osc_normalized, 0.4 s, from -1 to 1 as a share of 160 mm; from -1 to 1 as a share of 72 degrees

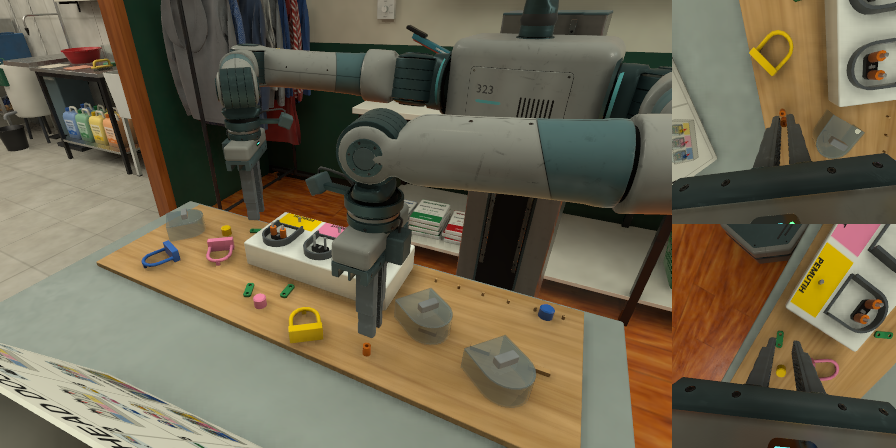R 463 -414 922, 0 0 -100, 86 51 0, 28. L 614 -27 924, 1 0 -100, -99 -12 -1, 11. Camera 971 186 1327, -69 -52 -50, -59 81 -3

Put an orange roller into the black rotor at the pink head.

[-0.008, -0.024, -0.103, 0.000, 0.001, 0.006, 0.57, -0.343, -0.512, 0.248, 0.000, 0.000, 0.000, 1.00]
